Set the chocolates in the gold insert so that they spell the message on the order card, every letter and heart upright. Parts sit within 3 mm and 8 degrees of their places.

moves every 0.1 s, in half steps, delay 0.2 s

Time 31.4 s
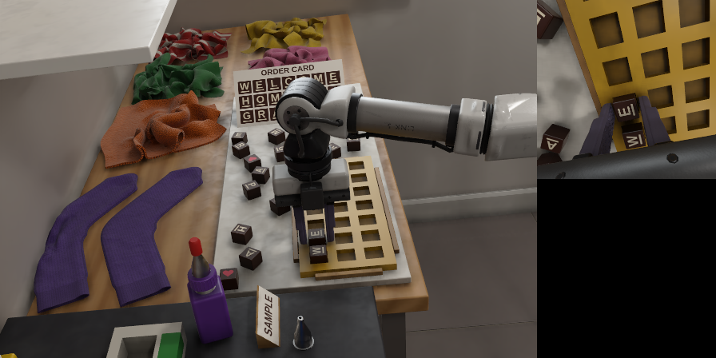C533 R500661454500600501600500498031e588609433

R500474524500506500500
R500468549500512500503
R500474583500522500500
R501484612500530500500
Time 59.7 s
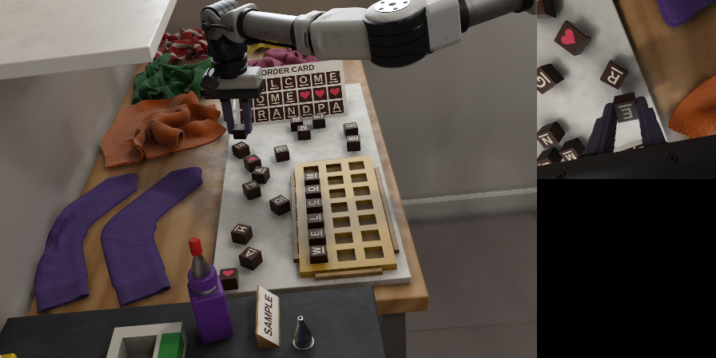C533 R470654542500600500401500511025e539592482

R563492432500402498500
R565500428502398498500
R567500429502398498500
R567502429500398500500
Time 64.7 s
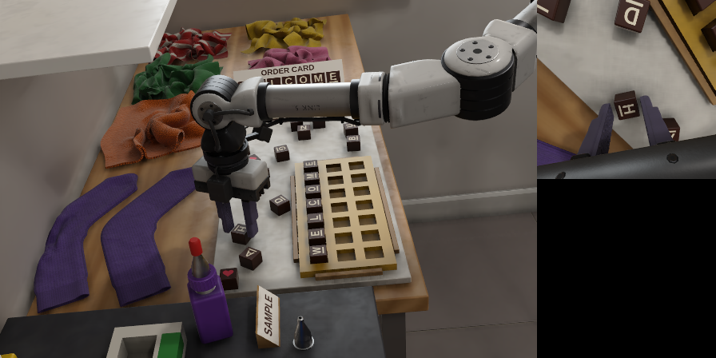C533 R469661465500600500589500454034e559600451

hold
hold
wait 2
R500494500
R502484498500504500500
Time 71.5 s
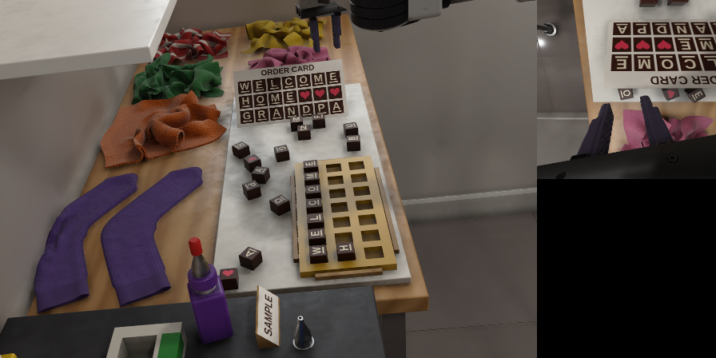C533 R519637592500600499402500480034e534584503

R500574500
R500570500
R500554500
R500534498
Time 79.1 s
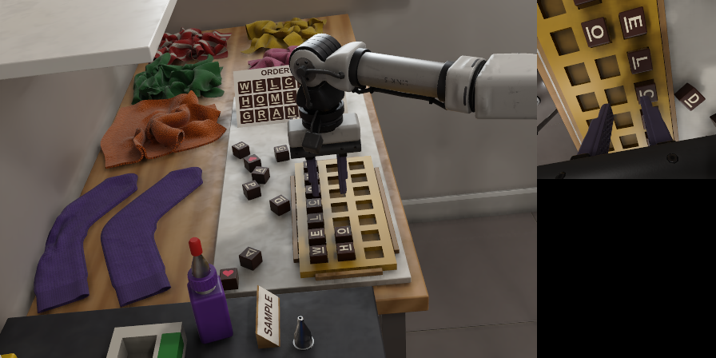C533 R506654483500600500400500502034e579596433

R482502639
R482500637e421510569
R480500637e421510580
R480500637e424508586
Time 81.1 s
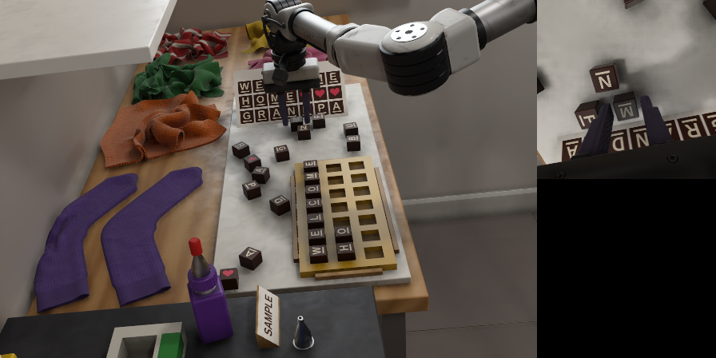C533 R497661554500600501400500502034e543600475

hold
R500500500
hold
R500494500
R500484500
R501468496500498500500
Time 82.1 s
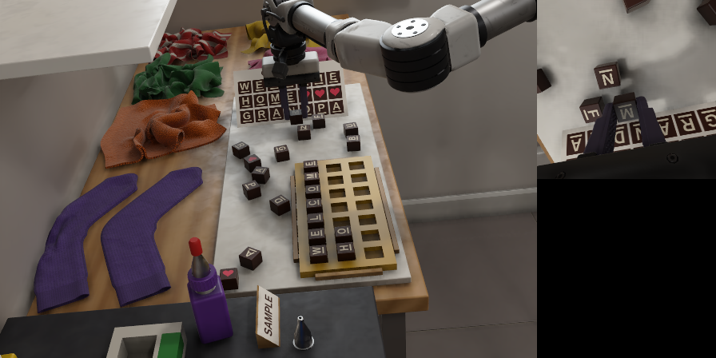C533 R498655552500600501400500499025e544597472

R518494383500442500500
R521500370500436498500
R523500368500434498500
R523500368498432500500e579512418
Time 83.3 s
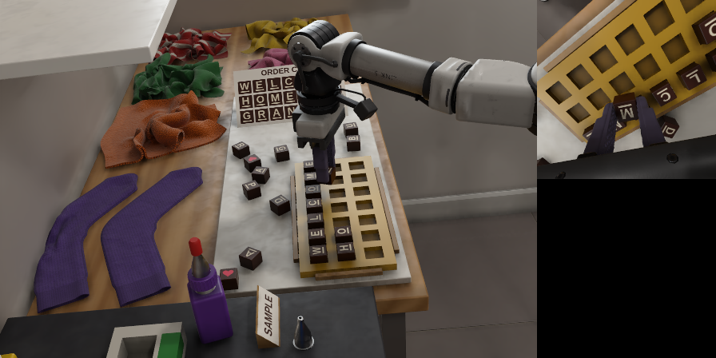C533 R508653477500600501477501403025e587602431

R509518447500474500500
R504512476500488500500
hold
hold
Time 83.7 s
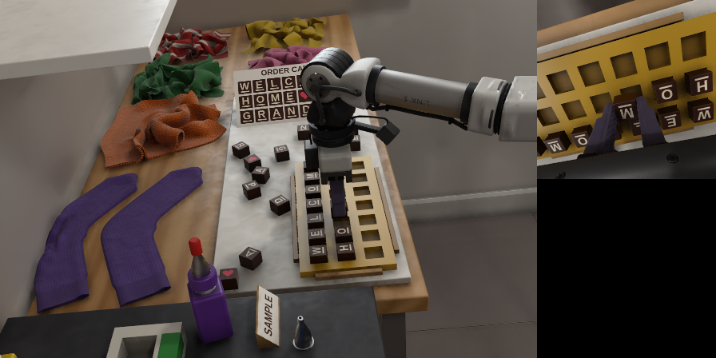C533 R510657465500600501498501400025e594604429

hold
hold
R500506500
R500512500
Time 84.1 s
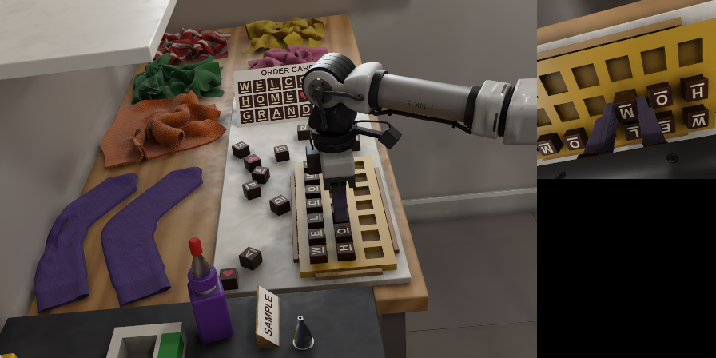C533 R510657464500600500498500400025e594604429

R500516500
R500514500
R500510500
R500506500500500500506
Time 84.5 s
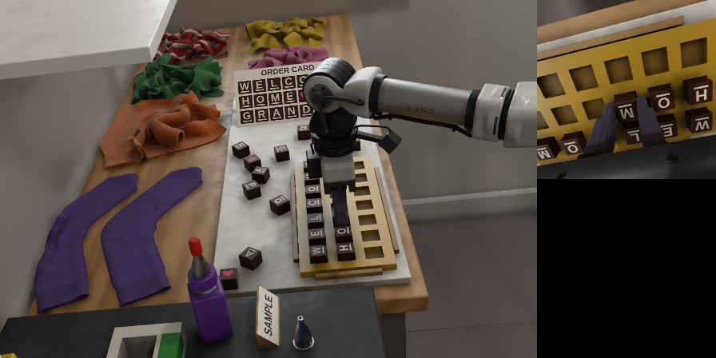C533 R510660464500600500498500400025e594606429

hold
hold
hold
hold
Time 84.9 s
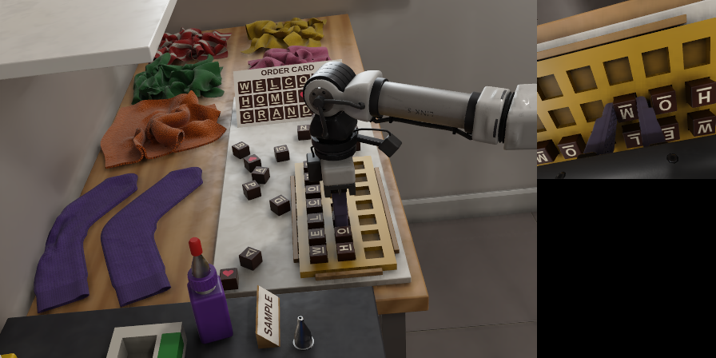C533 R510661464500600500498500400027e594606429

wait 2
R500490500
R500476502
R499452508500502500500
R495434519500504500503
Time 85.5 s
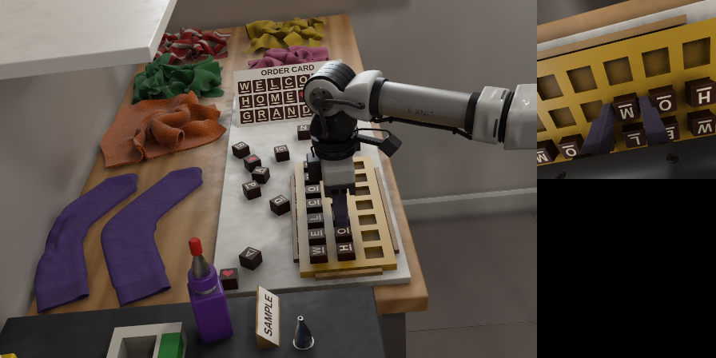C533 R510659464500600500498500400031e594605429

R490418547500510500500
R483414576500516500500e447446511
R478426604500522498500e429438522
R475446621500526498500e417446536
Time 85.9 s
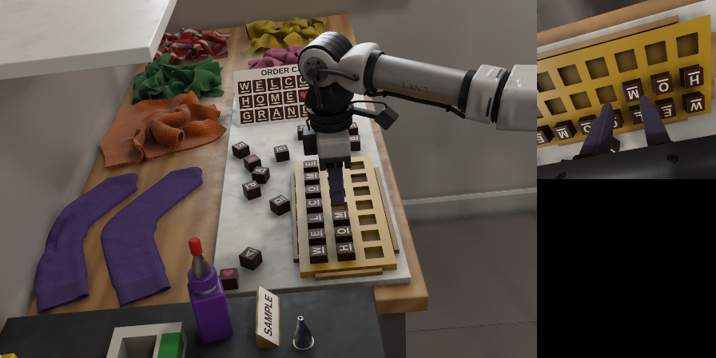C533 R509646471500600500493500400034e588597429

R471470631500526500500e412472548
R471488631500526500500
R473498631500526500500
R473500631500528500500
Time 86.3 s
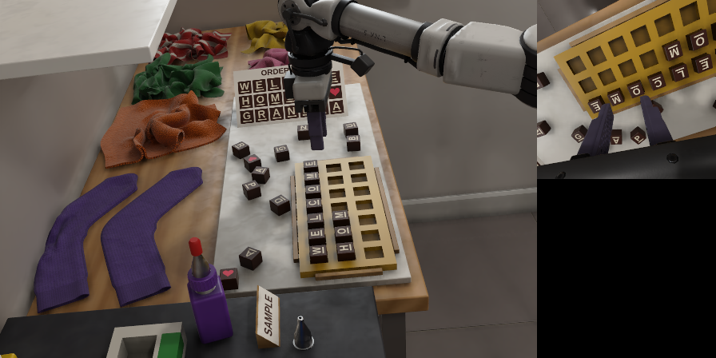C533 R503636498500600500474500403034e570589438

R473502631502528500500
R471500629502526500500
R471500629500526502500
R473500631500526502500
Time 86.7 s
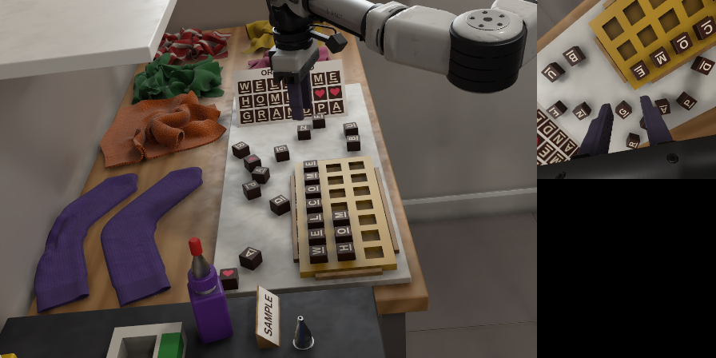C533 R499636522501600500458500409034e554588454

R473500631500528500500
R473500629502528500500
R471500629502526502500e452500613
R471502629500526502500
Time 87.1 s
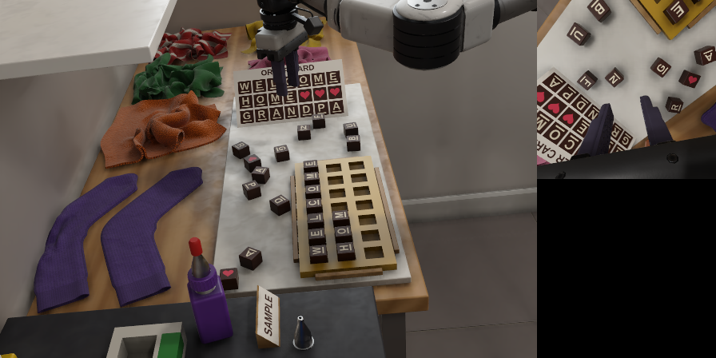C533 R494636548501600500442500419034e541586475

R473502631500528500500
R471500629500528500500
R473498619500524502500
R475500607500522502500
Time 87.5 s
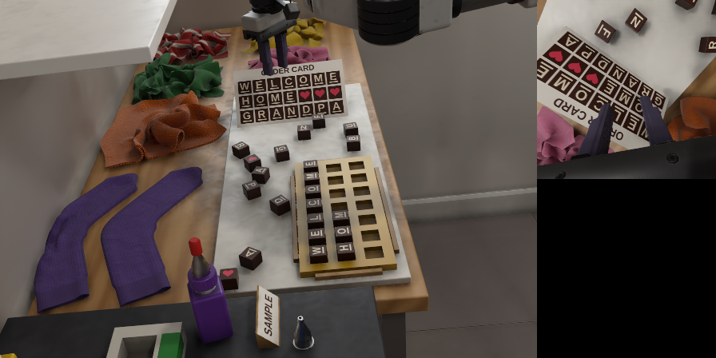C533 R488636578501600500426501433034e535585500

R482510578502516502500
R487526551502510502500
R492546521
R497564508500502500500
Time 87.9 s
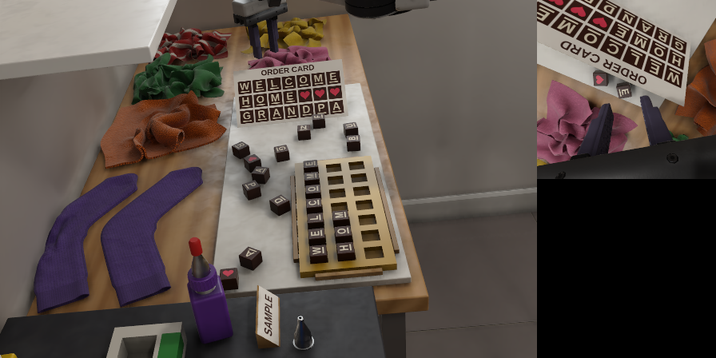C533 R485637594501600500419500442034e534584519

R500574500
R500572498
R500554498
R500534498
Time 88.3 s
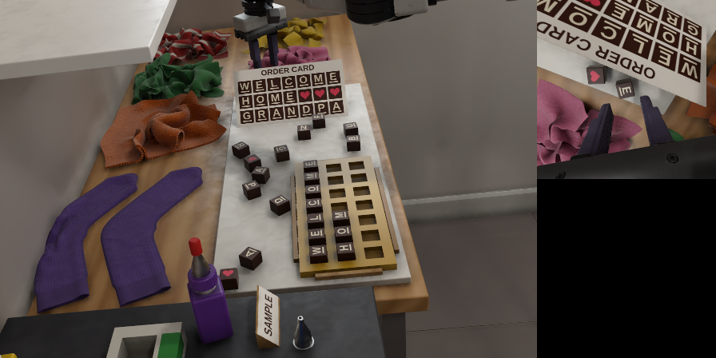C533 R485650596501600500418500443034e535591521

R500514500
hold
R500500500
hold
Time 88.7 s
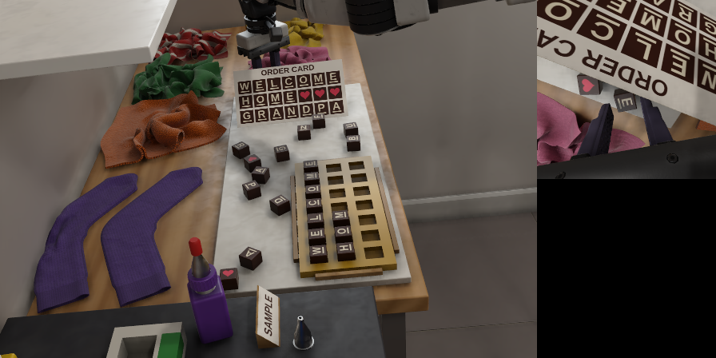C533 R485656596500600500418500443034e535593521

hold
R502502502
R504506503
R504514503
R500522500
R500522500
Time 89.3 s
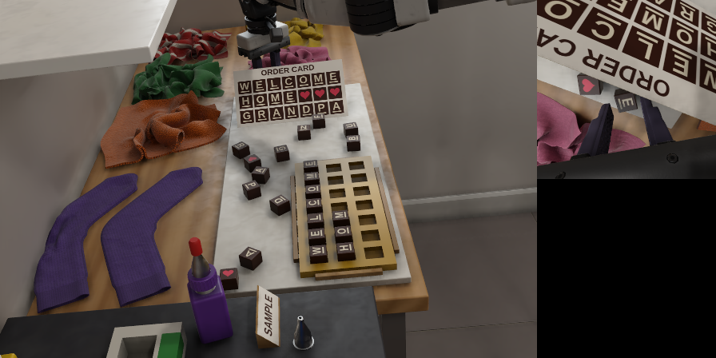C533 R485657596500600500418500443034e535593521

R500518500500502500488
hold
hold
hold
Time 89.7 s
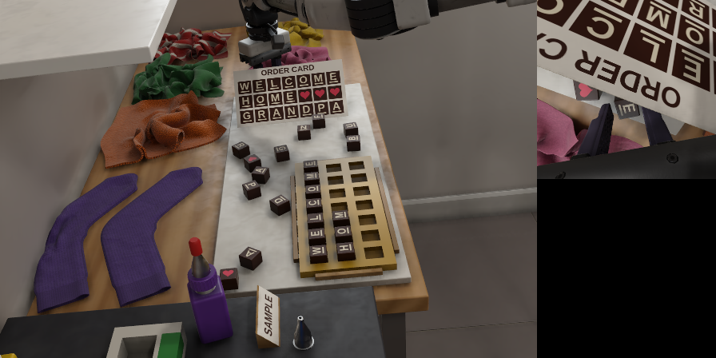C533 R485661596500600500418500443034e536595521

hold
hold
hold
R500490500
R500476500
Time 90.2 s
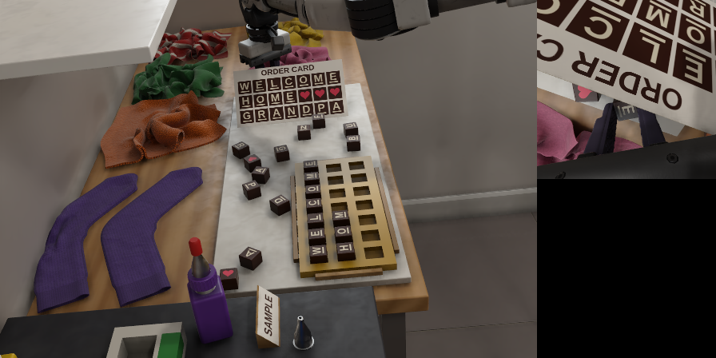C533 R485661596500600500418500443025e536595521

R498450500
R498430500
R500414500
R500410498
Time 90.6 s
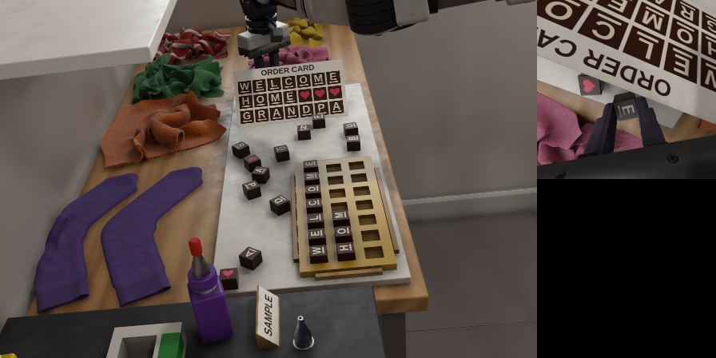C533 R485652596500600500418500443025e535591520

R502418486
R507434469500504500500
R515460436500508500500e498492429
R520480408500514500500
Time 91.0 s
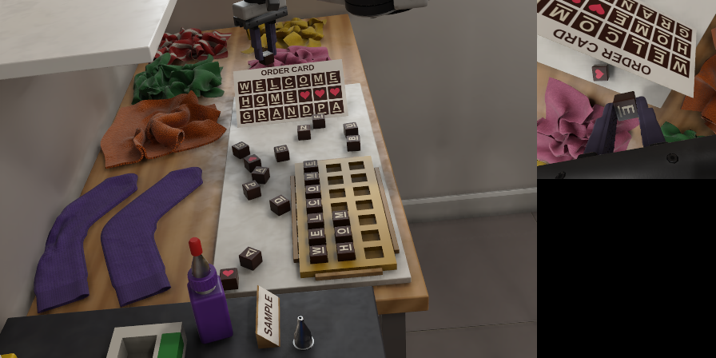C533 R486635592500600500417500445025e534583517

R524496384500516498500
R530500375500518498500
R531502369500520498500
R531500369500520498500
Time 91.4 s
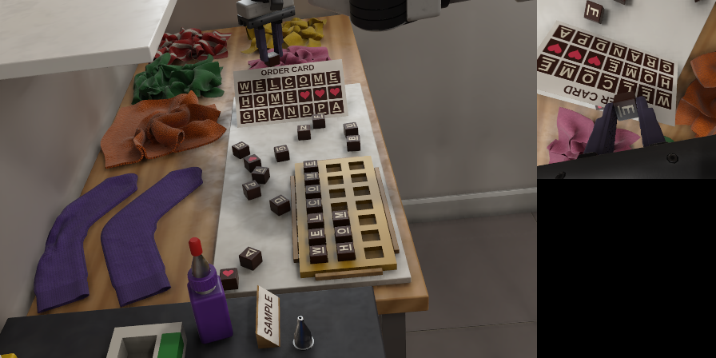C533 R491633569500600500411500455025e536584494

R531502367500520498500
R531500369498520498500
R529502369498520498500e559512393
R529500369500520498500
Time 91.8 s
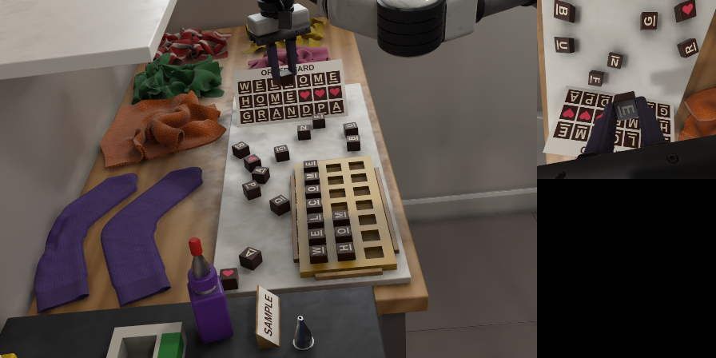C533 R496633543500600500405500468025e544585469

R529502369500520500500
R531504369500520500500
R531516369498518498500
R529532369498518498500
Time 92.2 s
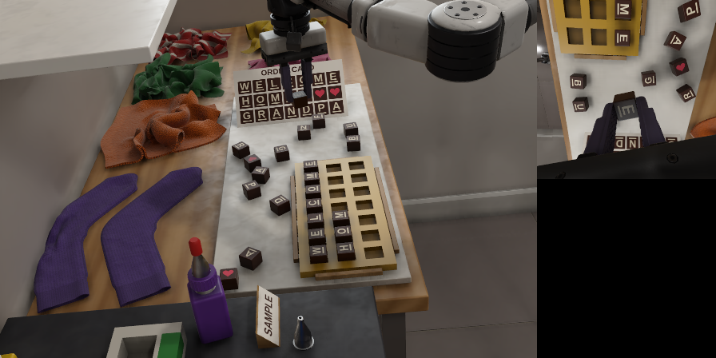C533 R502634516499600501402500481025e558586449

R529556369500520500500e591536433
R531574371500520500500
R529582379500518500500
R525576393498516500500
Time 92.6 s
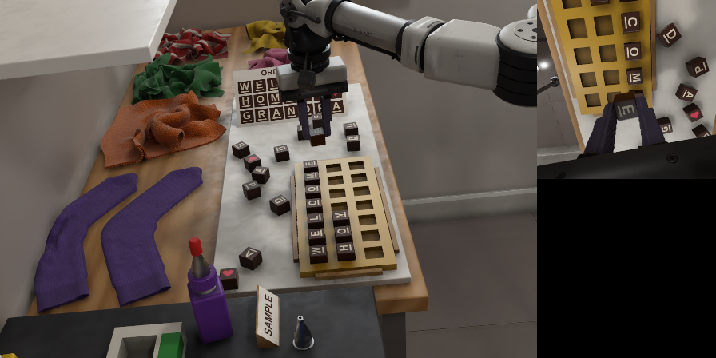C533 R508646490500600501400500494025e577592435

R518558420498512500500
R513536449500508500500
R506516477
hold
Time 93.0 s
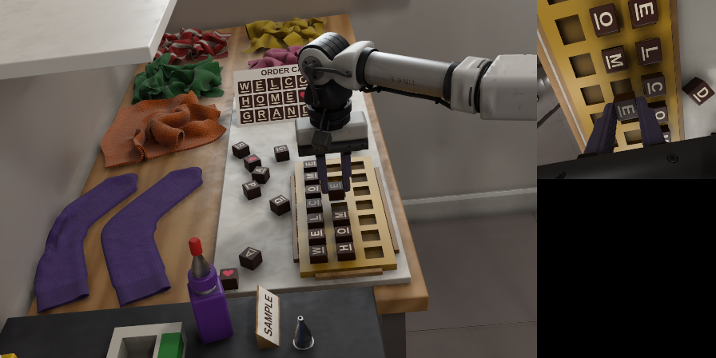C533 R510656476500600501400500501025e589597429

R498500500498500500500
hold
R500500500
R500502500
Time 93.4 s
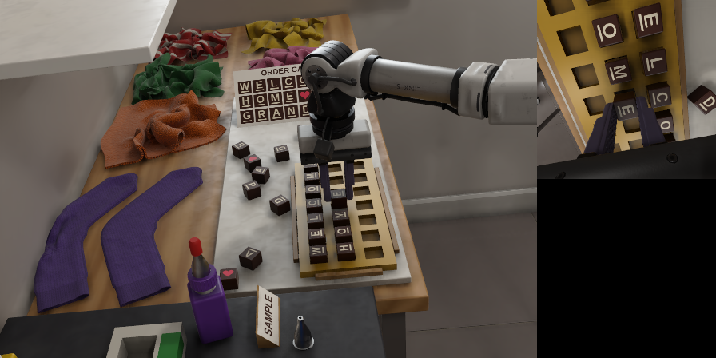C533 R511657475500600500400500502025e589597429

R500508500
R500514500
R500516500
R500514500
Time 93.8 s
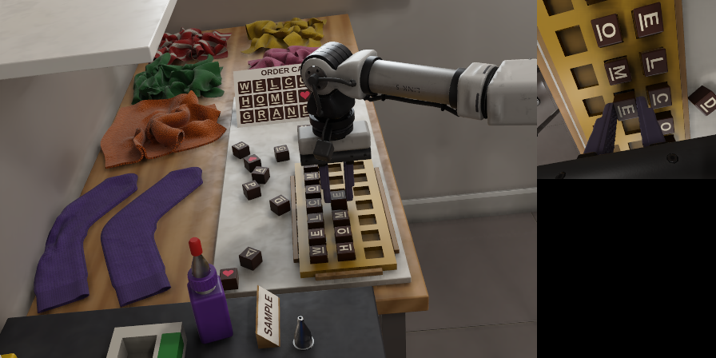C533 R511658475500600500400500502025e589597429

hold
R500504500500500500506
hold
hold
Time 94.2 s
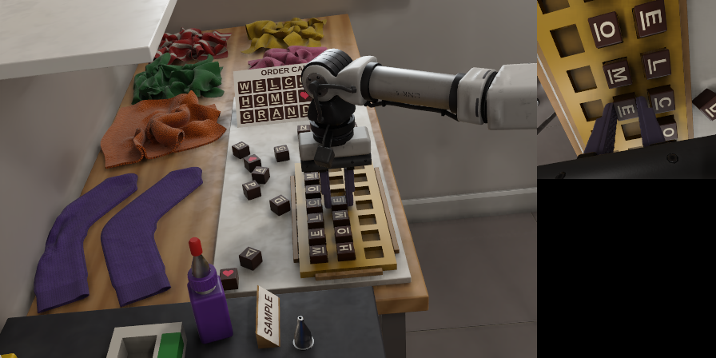C533 R511660475500600500400500502025e589598429

hold
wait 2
R500496500
R500488500
R498480500
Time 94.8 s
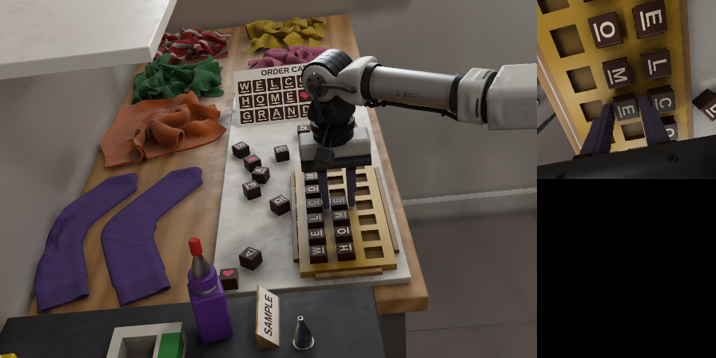C533 R511660475500600500400500502031e589598429

R496472497e496492499
R484474487500500500503
R467482470
R444492452
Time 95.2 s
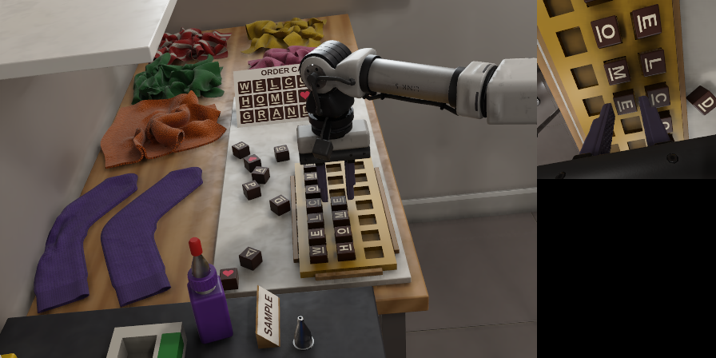C533 R509655474500600500400500502031e589597429

R422498436
R410500423
R405500418498498500500
R405500418
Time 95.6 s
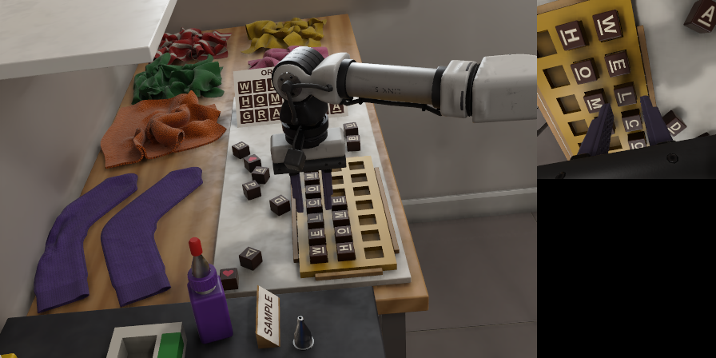C533 R495654463500600501400500502034e581594432

R403500418
R406504421
R412506426
R429510439498500502500
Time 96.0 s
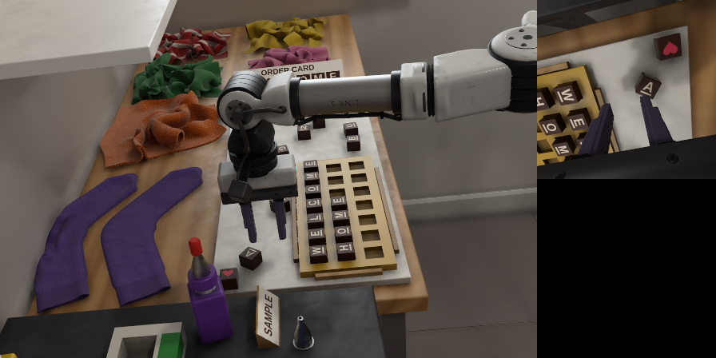C533 R474654445501600501400501501034e566592442

R451512457
R472512475
hold
hold
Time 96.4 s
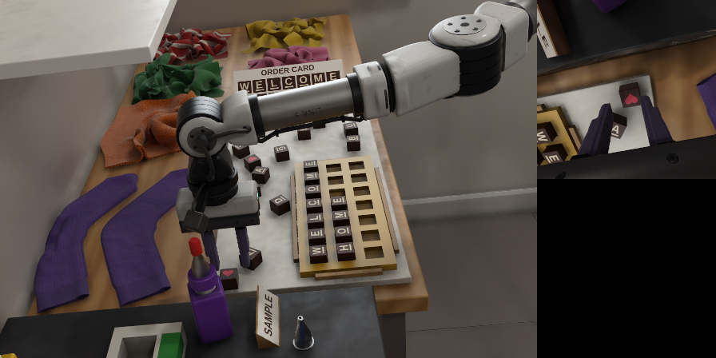C533 R465656438500600501400500501034e554591455

hold
R500512500
R498524502
R498528502
